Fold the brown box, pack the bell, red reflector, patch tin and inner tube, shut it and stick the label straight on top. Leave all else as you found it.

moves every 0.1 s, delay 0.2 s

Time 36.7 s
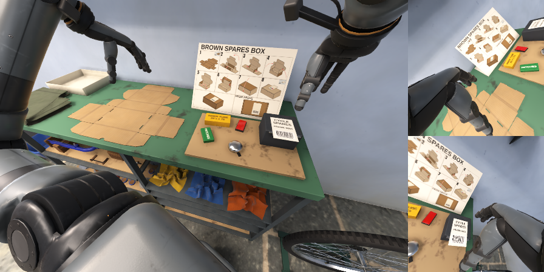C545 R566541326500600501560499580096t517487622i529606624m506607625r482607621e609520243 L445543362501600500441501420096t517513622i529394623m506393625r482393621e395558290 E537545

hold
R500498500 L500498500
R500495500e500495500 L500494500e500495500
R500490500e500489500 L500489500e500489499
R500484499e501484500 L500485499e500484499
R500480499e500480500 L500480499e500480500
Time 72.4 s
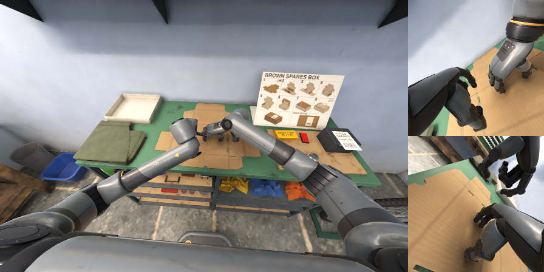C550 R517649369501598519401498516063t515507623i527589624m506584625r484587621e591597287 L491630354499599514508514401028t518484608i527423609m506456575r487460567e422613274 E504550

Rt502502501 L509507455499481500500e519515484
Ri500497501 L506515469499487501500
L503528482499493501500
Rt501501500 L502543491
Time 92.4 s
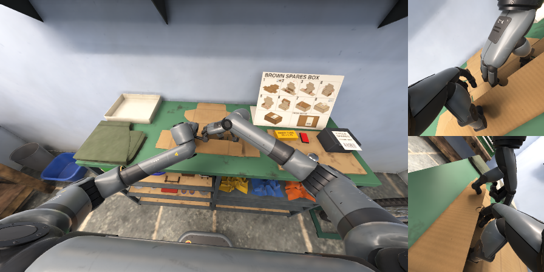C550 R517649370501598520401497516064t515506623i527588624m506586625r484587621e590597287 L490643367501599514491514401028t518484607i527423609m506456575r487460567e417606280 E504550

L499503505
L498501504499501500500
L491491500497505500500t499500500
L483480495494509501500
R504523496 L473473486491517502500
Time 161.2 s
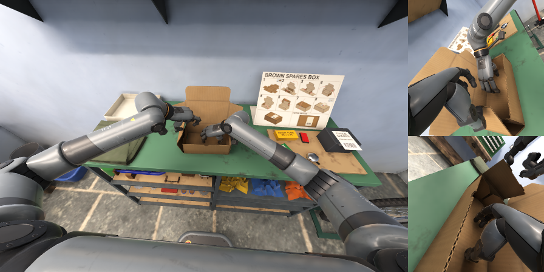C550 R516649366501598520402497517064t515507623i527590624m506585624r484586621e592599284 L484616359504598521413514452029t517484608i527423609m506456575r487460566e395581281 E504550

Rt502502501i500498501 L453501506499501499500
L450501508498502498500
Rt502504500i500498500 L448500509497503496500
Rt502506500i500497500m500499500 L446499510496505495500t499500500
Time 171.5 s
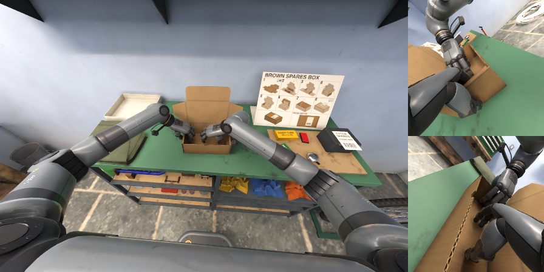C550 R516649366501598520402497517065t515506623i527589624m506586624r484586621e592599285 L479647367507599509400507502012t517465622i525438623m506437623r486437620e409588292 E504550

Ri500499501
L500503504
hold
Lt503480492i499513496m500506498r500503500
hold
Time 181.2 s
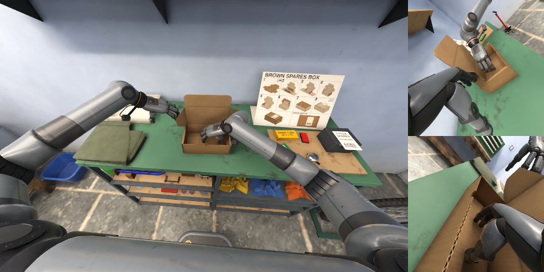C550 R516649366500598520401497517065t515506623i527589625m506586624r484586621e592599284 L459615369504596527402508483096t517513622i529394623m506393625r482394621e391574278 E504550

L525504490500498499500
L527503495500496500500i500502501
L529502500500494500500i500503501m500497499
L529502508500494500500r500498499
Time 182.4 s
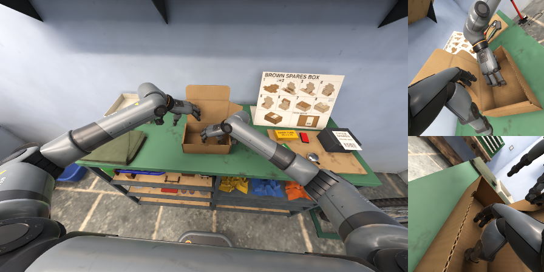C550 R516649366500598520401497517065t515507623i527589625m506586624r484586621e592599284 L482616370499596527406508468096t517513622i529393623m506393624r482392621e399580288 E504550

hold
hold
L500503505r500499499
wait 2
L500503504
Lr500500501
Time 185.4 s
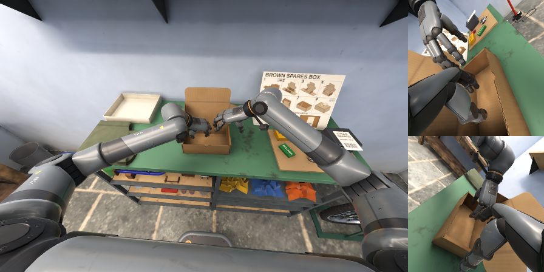C551 R536616358499598521401496516096t517487622i529602625m506610623r482607621e610589276 L498635361493597525405501468052t517487624i527419625m506419624r484417621e409590288 E504550

R549495505502500502500m500498501 L500523500
R548498508502500501500 L500519500
R544499508502500501500m500499500 L500513500
R535499506502500501500 L500508500
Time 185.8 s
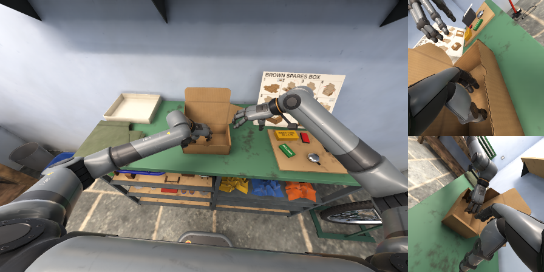C551 R557612358496597525402492516096t517487622i529602625m506608624r482607621e619585266 L500645362492597524406500467052t517487624i527419625m506419624r484418621e412594288 E504550

R523500504 L500504500
R511500502
R503499501
hold
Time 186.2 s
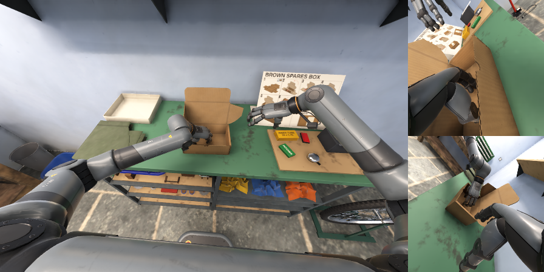C551 R573612361494596528402490515096t517487622i529602625m506607624r482607621e621583263 L500649362492597524406500467052t517487624i527420625m506419624r484418621e413595287 E504550

hold
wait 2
R500500499
R500499498
Li500499500
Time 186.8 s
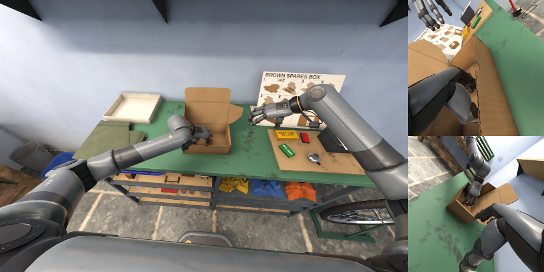C551 R573612361495596528402490515096t517487622i529602625m506607624r482607621e621583263 L500649362492597524406500467052t517487624i527419625m506419624r484418621e413596287 E504550

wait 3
L500503500
L500505500
L499508500
L499511500
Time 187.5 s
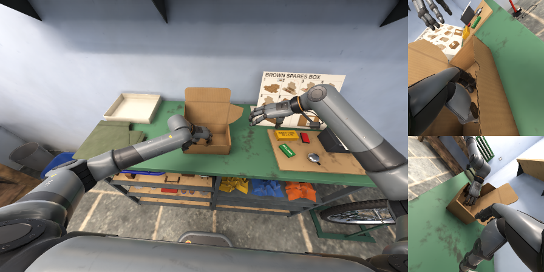C551 R573611361495596528402490515096t517487622i529602625m506607624r482607621e622583263 L500649362492597524406501467052t517487624i527420625m506419624r484418621e413596287 E504550

L499513500
L498514499
L498514499i500496501
R500501502
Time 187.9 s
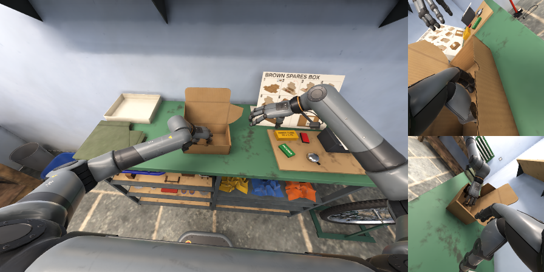C551 R573611361495596528402490515096t517487622i529602625m506607624r482607621e622583263 L500649363494597525406502467051t517487624i526421624m506419624r484418621e413596288 E504550

Li500495501
hold
Li501494501
L497515499
R500501503500501500500 L497516499i501493501
R501502516
R503504532500501500500 Lt500501500i501492501
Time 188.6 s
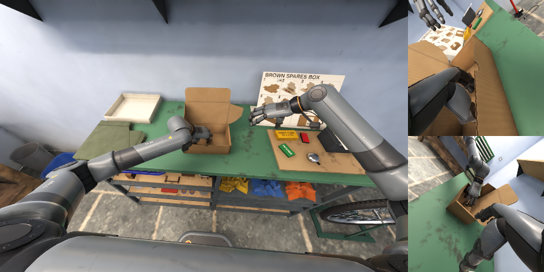C551 R573611361495596528402490515096t517487622i529603625m506607624r482607621e622583264 L500649363494596526406503467051t517487623i526421624m506419624r484418621e413596287 E504550

R504506547500502499500 L498517500
R504507555499502499500
R501505546499502499500 Li501491501
R497504532
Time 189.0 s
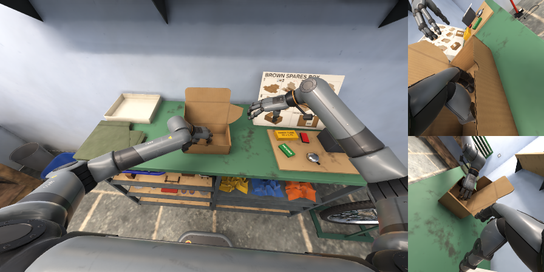C550 R574613378496596528402491518096t517487622i529603625m506607624r482607621e613582279 L500649364494596526406503467051t517487623i526421624m506419624r484418621e413596288 E504550

R490504519
R481504511501501500500 Li501490501
R480504506
R484503501
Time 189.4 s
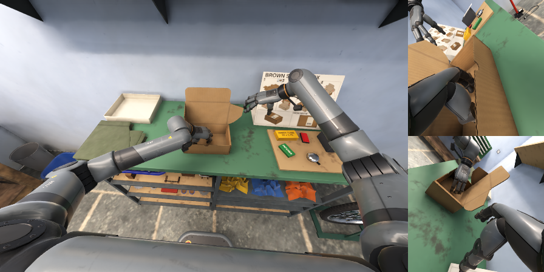C550 R571614387497596527402491519096t517487622i529603625m506607624r482607621e607581286 L500649363494596526406503467051t517487623i526421624m506419624r484418621e413596288 E504550

R488503489 Li501489501
R492503475e518506478 Lt499502501
R492502469
R489502468i501505498 Li501488501
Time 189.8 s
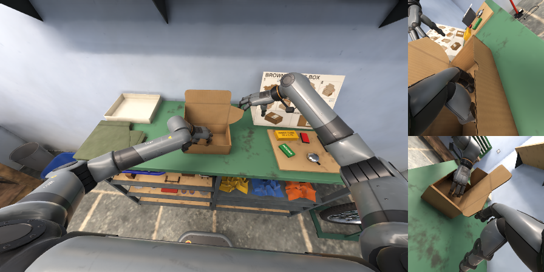C551 R564614381497596528402491520096t517487622i529603625m506607624r482607621e610583282 L500649363495597526406503467051t517487624i527421625m506419624r484418621e413596287 E504550

R489502474i501506498
R489502481 Lt500502500
R483504484499500500500i501507497 Li501487500
R475504485499502500500 Lt500501499
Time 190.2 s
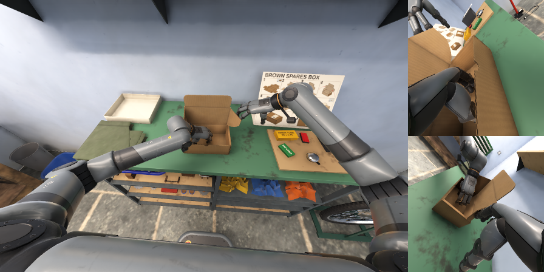C550 R559614369497596529402491520096t517487622i529605624m506607624r482607621e616586272 L500649363495597526406504467052t516488624i526421625m506419624r484418621e413596288 E504550

R473504487499502500500 Li501487500
R475504491499502501500 Lt501501499i501486500
R474503495499503501500i500502499 Lt501500500
R472502499500505500500i500501500m500503500 Lt501499500
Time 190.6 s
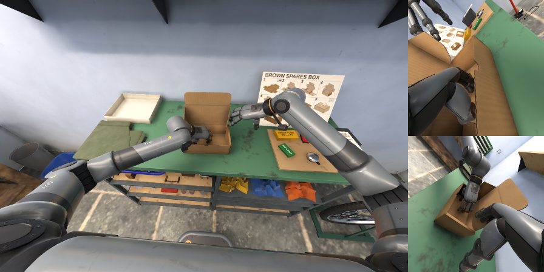C550 R548615362498596528403491524096t517487622i529606624m506605625r482607621e616588270 L500649364495597526406504467053t516489623i527420625m506419624r484418621e413596288 E504550

R473502506500505500500
R477502514500505500500m500501500 Lt500499500i501486500
R482502521499506500500m500499500r500503499
R487502524500505500500r500504499 L500517500t500499500
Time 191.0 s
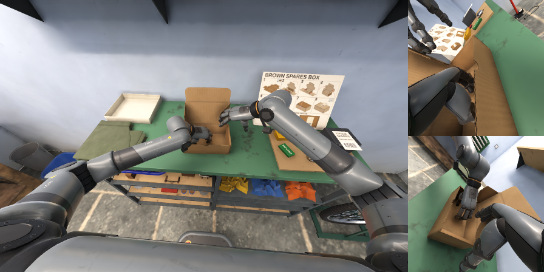C550 R537615363500596528405491531096t517487622i529606623m506608625r482605621e611591275 L500649364495596526406504467053t517488623i527419625m506419624r484418621e413596288 E504550

R494502518500503500500
hold
Rr500503499
R502503503 Lt500499501
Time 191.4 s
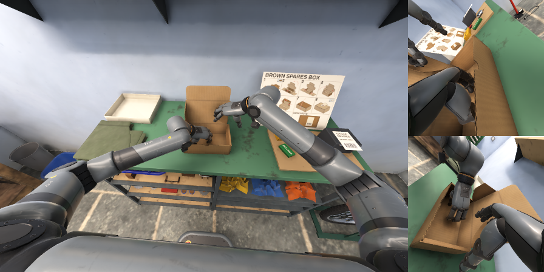C550 R533615368502596528407491536096t517487622i529606623m506607625r482606621e607591279 L500649363495597526406504467053t517488623i527419625m506419624r484418621e413596287 E504550

hold
hold
R501503504 Lt500499500
R502504505
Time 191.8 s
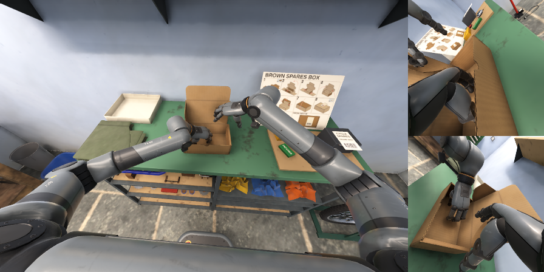C550 R533615368502596528407491536096t517486622i529606623m506607625r482608621e607591279 L500649364494596526406503467052t517487624i527419625m506419624r484418621e413596288 E504550

R503505507r500501500
hold
hold
Rr500499501
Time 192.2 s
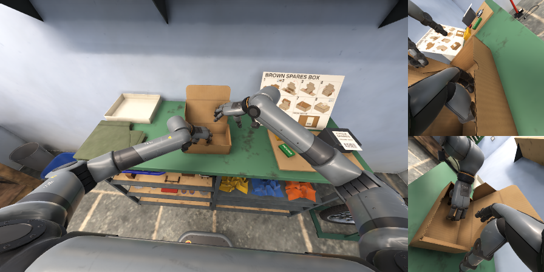C550 R533615369502596528407491536096t517486622i529606623m506607625r482609621e607591280 L500649364494596526406503467052t517487624i527419625m506419624r484418621e413596288 E504550

hold
Lt500500499
Rr500499500
Rr500499500
R501502498t500511502i500496501m500496500r500495500
R502502484499500499500t500517502i499490501m500490500r501490500
R502502471t500517501i499486501m500488500r501489500
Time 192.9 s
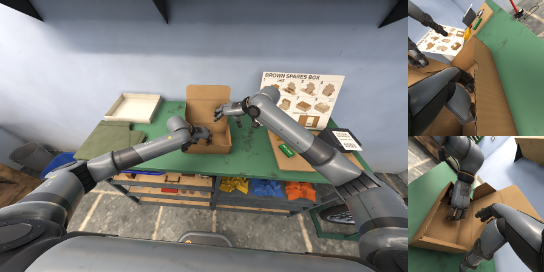C550 R533615369502596528407491536096t517487622i529606623m506607625r482607621e607591279 L500649364495596526406504467052t517487623i527419625m506419624r484418621e413596287 E504550

R502502462499500499500t500512500i499487500m500488500r501489500
R501502462499501500500t500512500i499488500m500488500r501489500
R500500470500504501500t500512500i499488500m500488500r501489500 Li501487499
R498493482501509504500t500508500i499488500m500488500r501489500
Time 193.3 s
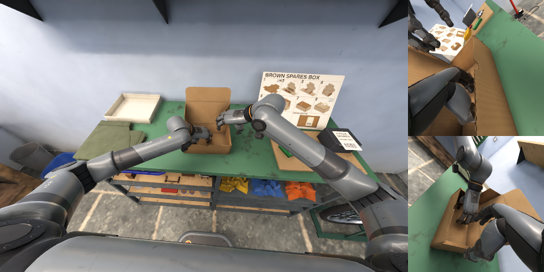C550 R534616352503596528407492537065t517508624i527588625m506591625r483591621e614593269 L500649364495597526406504467052t517487623i527419625m506419624r484418621e413596287 E504550

R496483496503517508500t500505500i500495500m500489500r501489500
R494475507505524510500i500495500m500495500r500495500 Lt500500501
R493472511505527511500t500499500i500499500m500500499r500496499
R492473513506527512500t501508499i499494499m500499499 Li501488501
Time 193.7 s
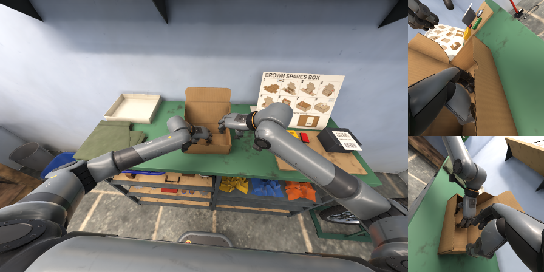C550 R532608348500595532420481557044t517517624i526578625m506577625r485578621e613598263 L500650364494596526406503467052t517487623i527419624m506419624r484418621e413596288 E504550

R492473513506527512500t500499500i500499500m500499500r500498500 Lt500501501
R492473513506527511500t500506499i500496500m500497500
R492473513506527511500t499497501i500502501m500499501 Lt500501500
R492473514506527511500t500498500
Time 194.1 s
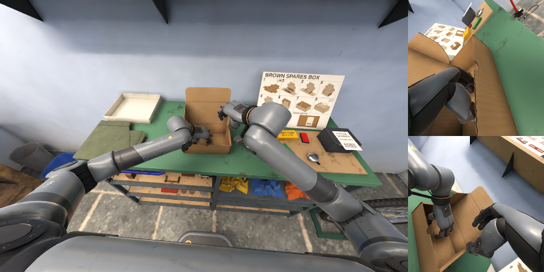C550 R528595352498591541454463581040t517519623i526574624m506576624r485576621e602606266 L500649364494596526406503467052t517487624i527419624m506419624r484418621e413596288 E504550

R492472517506527511500i500502500
R493474524505524510500t500499500
R496482539503515506500
R499490551501507502500
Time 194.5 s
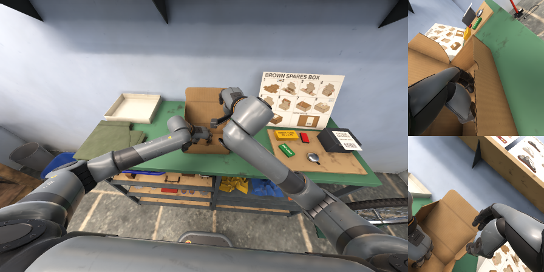C550 R525583356500588548491452587042t517518623i526576625m506576625r485576621e590609273 L500649364494596526406503467052t517487624i527419625m506419624r484418621e413596288 E504550

R502496554500503500500
R503504548
R502516534 Lt500502499
R502523521
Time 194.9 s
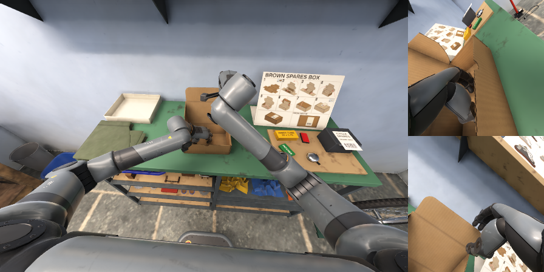C550 R524579378502587549503450587042t517518624i526576625m506576625r485576621e580603287 L500649363494597526406503467052t517487624i527419625m506419624r484418621e413596287 E504550

R502524512 Lt500502500
R502519508 Lt500500501
R502511506
Lt500499500
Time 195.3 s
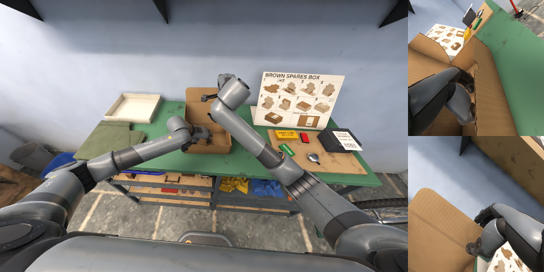C550 R524587383502587550502450587042t517518624i526576625m506576625r485576621e580604285 L500649363495596526406504467054t517489623i527419625m506419624r484418621e413596287 E504550

Lt500499500
R501503503
R501503503500500501500e503499500 Lt500498500
hold
Li501488501
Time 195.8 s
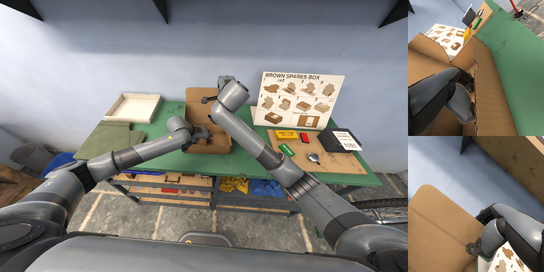C550 R524588383502587550502450587042t517518624i526576625m506576625r485576621e580604285 L500649363495597526406503467053t517488624i527419625m506419624r484418621e413596287 E504550

Rt500502500i500498500m500498500r500498500 Lt501498500
Rt500505500i500495500m500494500r500495500
Rt500505500r500495500 Lt501500500i501488500
Rt500505500i500495500m500494500r500495500 Lt500501500
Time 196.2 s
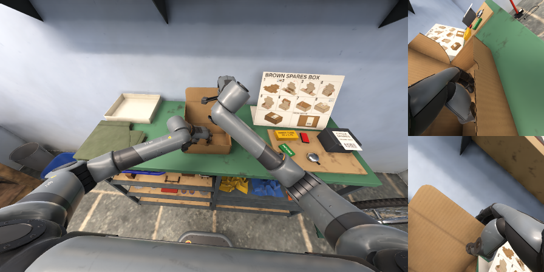C550 R524588383502586550502450586041t517518624i526575625m506576625r485575621e581604285 L500649364495596526406504467052t517487624i527419625m506419624r484418621e413596288 E504550

Rt500504500i500495500m500494500r500495500 Li501488499
Rt500504500i500495500m500494500r500495500
Rt500504500i500495500m500494500r500495500
Rt500505500i500495500m500494500r500494500
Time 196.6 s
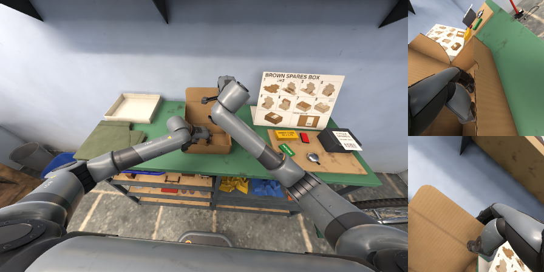C550 R524588383502586550502450586028t517524624i526569625m506568625r485569621e581604285 L500649363495596526406504467051t517487624i527419625m506419624r484418621e413596287 E504550

Rt500505500i500495500m500494500r500494500 Lt499501500
Rt500505500i500495500m500494500r501494500 Li501488500
Rt500505500i499495500m500494500r501494500
Rt500505500i499494500m500494500r501494500
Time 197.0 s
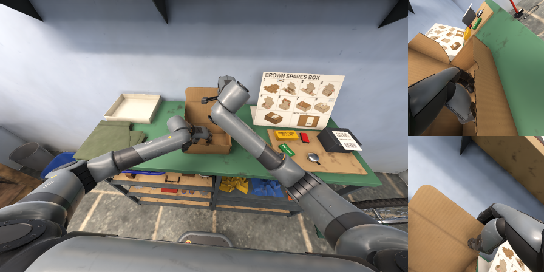C550 R524588383502586550502450586015t517530624i525562625m506559625r486561621e581604285 L500649363494597526406503467052t517487624i527419625m506419624r484418621e413596288 E504550

Rt500505500i499494500m500494500r501494500
Rr500495500
Rt500505498i500498499m500499499r500495499
Rt501511496i500496498m500499498r500497499
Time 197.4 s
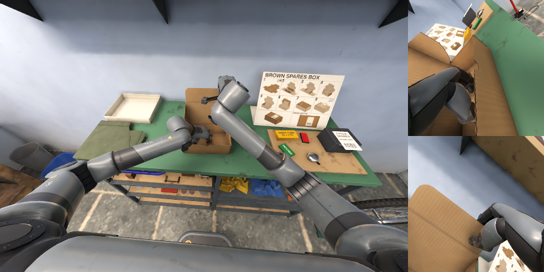C550 R524588383502586550502450586005t517534624i524557625m506553625r487555622e581604285 L500649364495596526406503467052t517487624i527419625m506419624r484418621e413596288 E504550

Rt502515494i500495497m500498497r500497499
Rt502514495m500497498 Lt500501500
Rm500496498r500496498
R502501504500500500500i500497499
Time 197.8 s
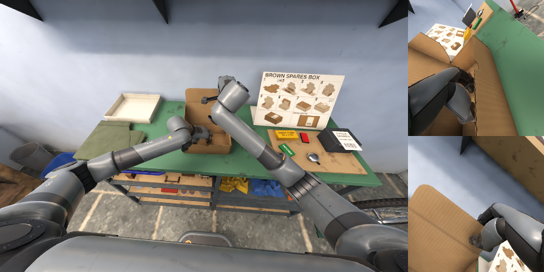C550 R524588383502587550502450587001t517535623i524553624m506553624r487553622e581604285 L500649364495596526406503467052t516487624i527419625m506419624r484418621e413596287 E504550

hold
R501501503501500500500
R502503499510501500500
R502505493522501500500
R502506489529501500500
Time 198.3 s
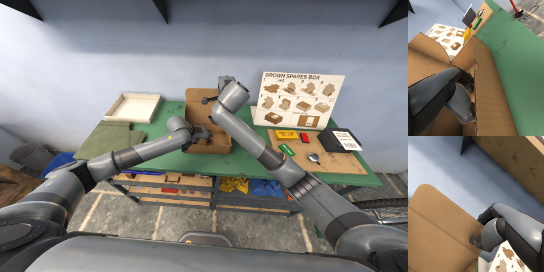C551 R524588383502585552502448585001t517535623i524553623m506552624r487553622e581604285 L500649363495597526406503467052t517487624i527419625m506419624r484418621e413596287 E504550

R502508490531500500500e514518465 Lt501502500
R501509491531500499500e513513470 Lt501502500
R501511492531500499500e512507478
R501515492531500499500m500498499e512500489
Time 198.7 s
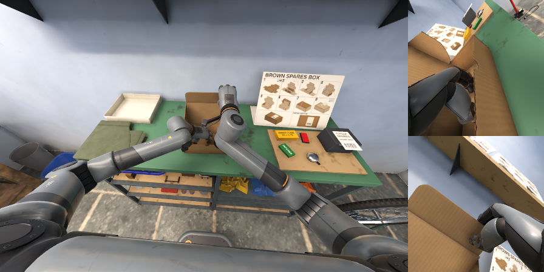C550 R525589379503557582502418557003t517534623i524555624m506552624r487553622e586612272 L500649364495596526406503467052t516487623i527418624m506419624r484418621e413596288 E504550

R501519492530500499500e512495500 Li501490500
R501523494523499500500e507495504
R501525497513499500500 Li501491501
R501525505505499500500t501510497m500494498r500494497
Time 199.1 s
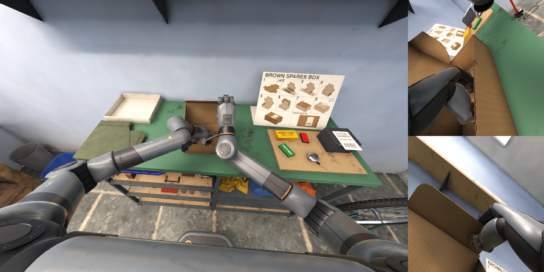C550 R524593374504516599501401516001t517537623i524554624m506553624r487554622e591613266 L500649364495596526406503467053t516487623i527418624m506419624r484418621e413596288 E504550

R501524514
R502521522501500500500i500495499m500493497
R502518525502500500500r500496498 L500518500t500499500i501491500
R502517526501500501500
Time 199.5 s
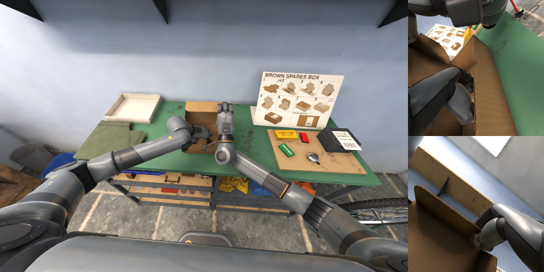C550 R524600375503507600500400507000t517538622i524554624m506554625r487554621e591612269 L500649364495596526406504467054t517489623i527418625m506419624r484418621e413596288 E504550

R502517526500500501500 Li501492500
R501515520499500500500
R501513514 Lt500499500i501493500
Lt500496500i500502500m500501500
